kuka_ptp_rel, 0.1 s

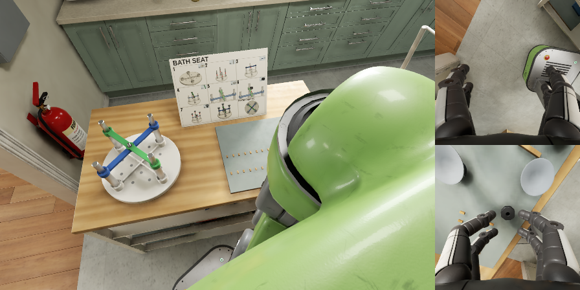R joints 71 -38 79 58 137 124 -112, 192 -519 910, 0 1 -100, -100 3 0, 37, tips 19 -27 147, 18 26 147, -18 26 147, -18 -26 147. L joints 70 -23 27 78 30 -99 58, 173 460 736, 0 0 -100, 14 -99 0, 126, tips 18 74 147, 18 -74 147, -18 -74 147, -18 74 147. Torso joints 797. Base. Head -40 57. Camera 84 -45 1631, 41 -35 -84, -64 -76 0

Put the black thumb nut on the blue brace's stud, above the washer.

R: PTP_REL {A1 -0.27, A2 0.09, A3 -2.08, A4 0.87, A5 1.31, A6 -2.73, A7 1.75}
